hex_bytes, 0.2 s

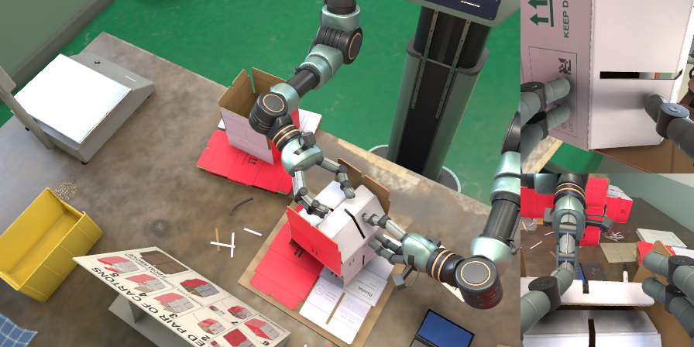R 49 861 443, 54 22 -81, -78 -23 -59, 56, tips 0 -37 146, 12 36 147, -12 36 147. L 130 944 409, -65 41 64, -29 -91 29, 60, tips 0 39 146, 12 -38 147, -12 -38 147. Base. Camera 1151, -10 85 51, 99 12 0

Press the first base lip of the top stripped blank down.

7957DC8058027F37FC8E28008008008008008008008008007F9816804800800800865800800800800800800800800800800800800
